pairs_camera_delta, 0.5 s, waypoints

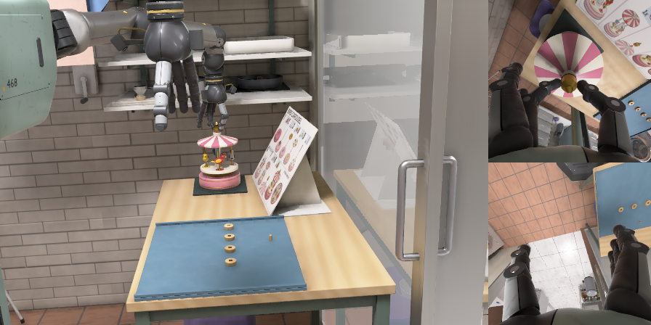R -118 -85 873, 4 96 27, 12 -27 96, 126, tips 0 -75 145, 23 74 147, 0 74 147, -23 74 147. L -96 -129 1843, 5 96 26, 63 18 -76, 23, tips 0 21 145, 23 -78 145, 0 -20 147, -23 -78 145. Base. Camera 591, -4 -96 -27

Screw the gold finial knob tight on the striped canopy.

R: position x=+0 y=+0 z=+0 thumb thumb_x=+0 thumb_y=+0 thumb_z=+0 index index_x=+0 index_y=+0 index_z=+0 middle middle_x=+0 middle_y=+0 middle_z=+0 ring ring_x=+0 ring_y=+0 ring_z=+0 | L: position x=-1 y=-1 z=+0 rotation rx=-2.6 ry=-53.9 rz=-14.9 grip=+8 thumb thumb_x=+0 thumb_y=+4 thumb_z=+0 index index_x=+0 index_y=+0 index_z=+0 middle middle_x=+0 middle_y=-3 middle_z=-1 ring ring_x=+0 ring_y=+0 ring_z=+0 | base forward=+0 left=+0 turn_left=+0.0
